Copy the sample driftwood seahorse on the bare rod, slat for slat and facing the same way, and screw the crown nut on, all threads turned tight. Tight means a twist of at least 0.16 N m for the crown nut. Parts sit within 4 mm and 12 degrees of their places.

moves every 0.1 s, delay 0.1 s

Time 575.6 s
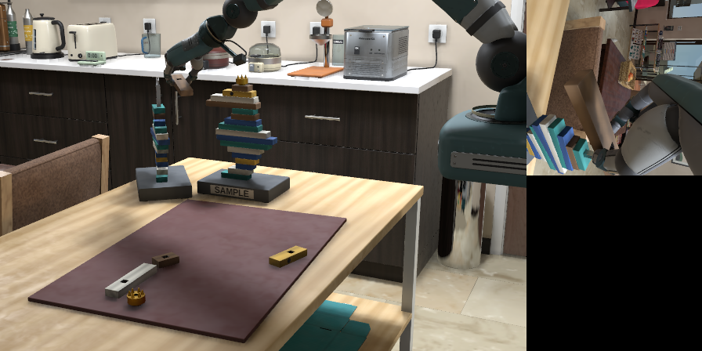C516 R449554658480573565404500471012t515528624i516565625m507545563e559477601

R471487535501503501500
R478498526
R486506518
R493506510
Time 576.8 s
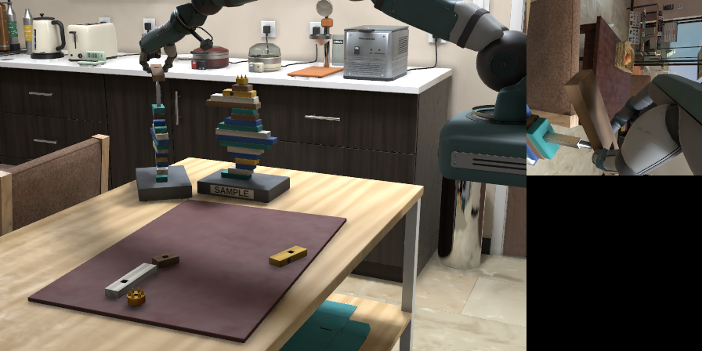C516 R434552676488579560402499482012t515528624i516565625m507545563e546500612

R500505499
R500510500
R500513500
R500514500
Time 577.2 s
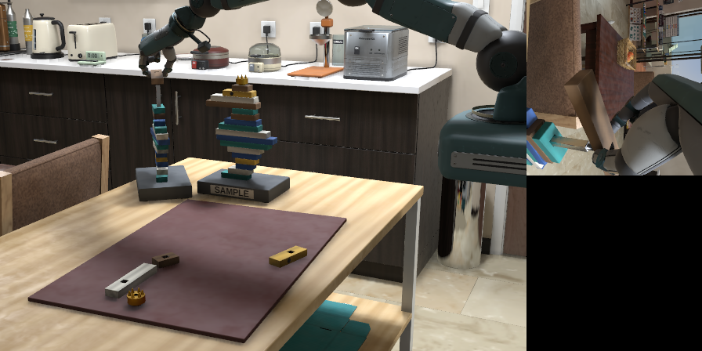C516 R434555676488580559402499482012t515528624i516565625m507545563e546501612

R500513500
R500512500
R500507500
Rt504520494i502482494
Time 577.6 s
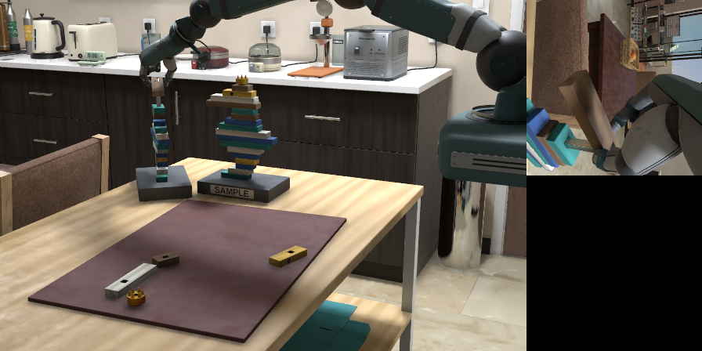C516 R434559676488580559402498482012t514528624i516564625m507545563e545502612

hold
hold
hold
hold
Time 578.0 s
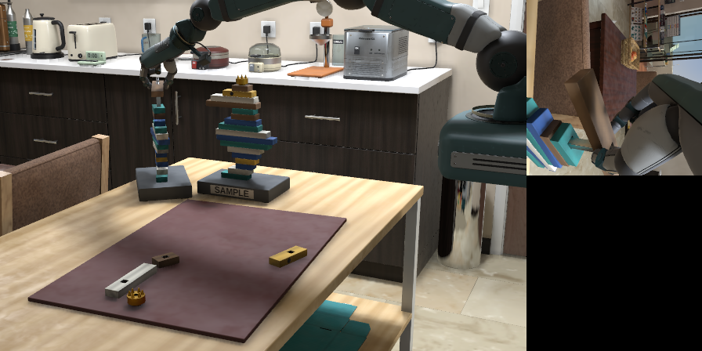C516 R434561676488580559402499482012t515527624i515564625m507545563e545502612

R500519499502497497500
R499537499503495494500
R499532500502496495500
R500513500
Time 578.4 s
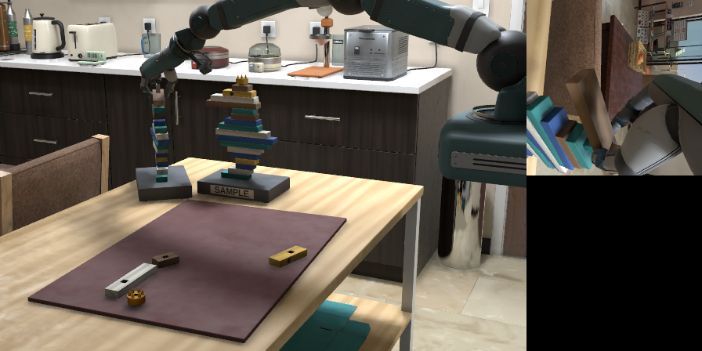C516 R434569676490579560402503479012t516527624i515564625m507545563e544506613

hold
hold
hold
hold
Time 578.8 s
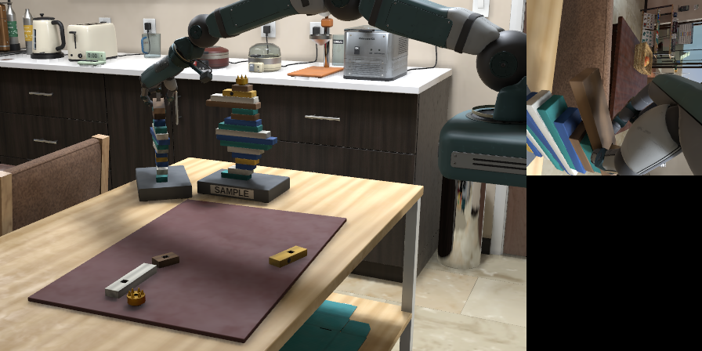C516 R434571676490579561403505477012t516527624i515564625m507545563e543507613

Rt500511498i501491498
Rt501500500i500499500
Rt500498500i500502500
Rt500496500i500504500
Rt500494500i500507500m500500502
R500500500i500507500m500499507
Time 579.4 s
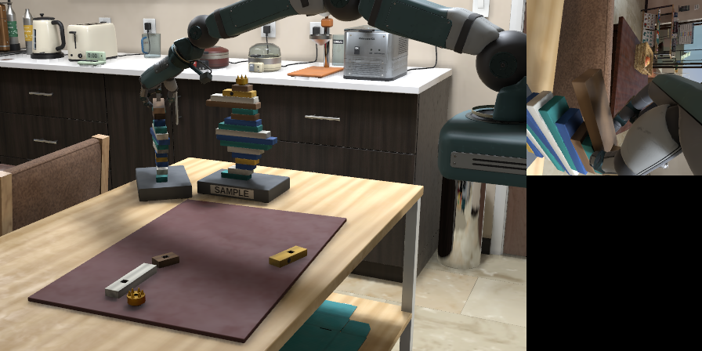C516 R434572676490579561403505477019t516523624i515569625m507545563e543508613

Rm500498507
Rt499499500m500499507
Rm500500505
R500499500
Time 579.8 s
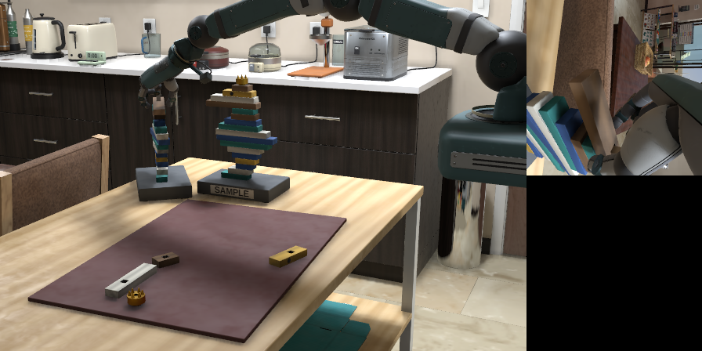C516 R434572676490579561403505477024t515519624i515574625m507543571e543508613

R501496495m500500502
R504492484500499500500
R506488472499498501500
R507486462498498501500
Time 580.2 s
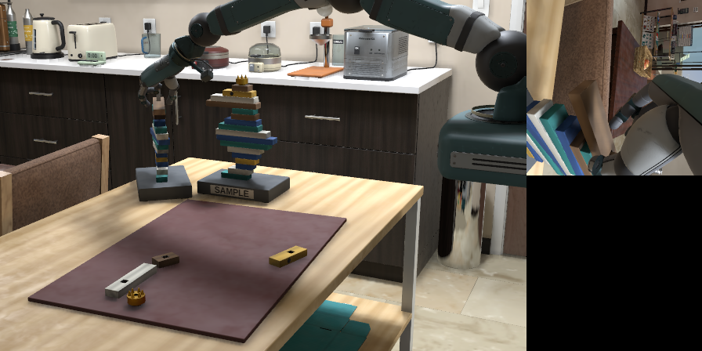C516 R435570671489579560403505476024t515519624i515574625m507543574e544504611

R507487453495499502500
R507490446493500503500
R506494441491501503500
R505498440489502503500
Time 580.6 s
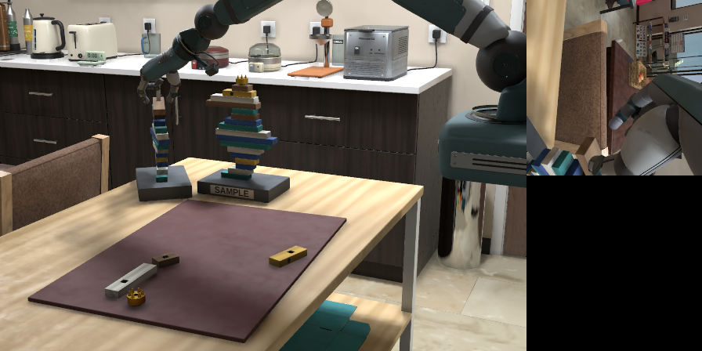C516 R438565646484584553403497475024t515519624i515574625m507543574e550486600

R504502440488503503500
R503505440487504503500
R502508440486504503500
R501510440485505503500
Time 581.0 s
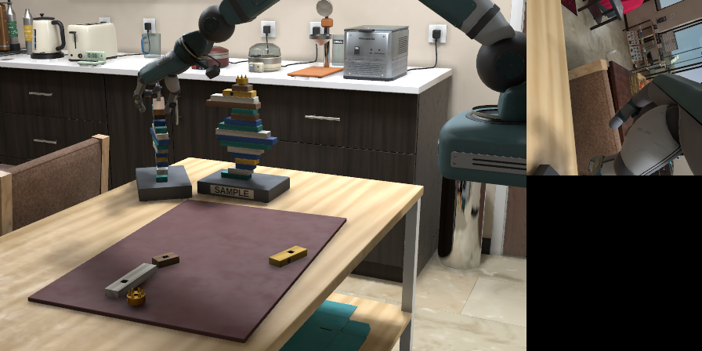C516 R440566623482590539402489481024t515519624i515574625m507543574e552480593

R501512440484506503500
R500515441484506503500
R500517442484506502500
R499519442483506502500
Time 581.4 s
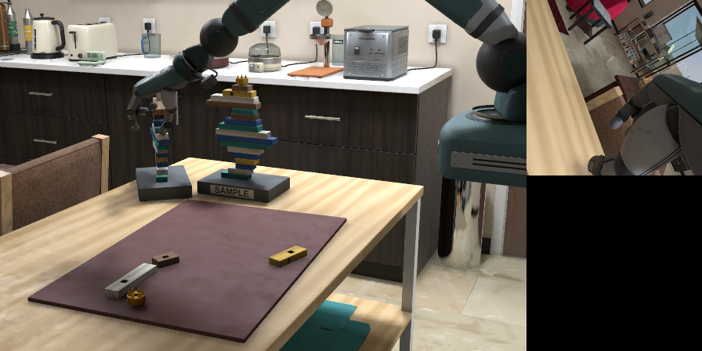C516 R441573594481597515402481494024t515519624i515574625m507543574e552479583

R499521443483507501500
R499522444482507501500
R499524444482507500500
R499526445482507500500
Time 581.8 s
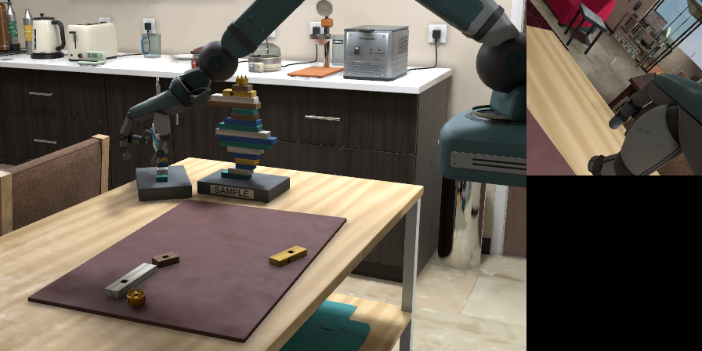C516 R440583569480598491402481510024t515519624i515574625m507543574e548483575

R498527446482508500500
R498529447482508499500
R498531448482508498500
R498534450482508498500
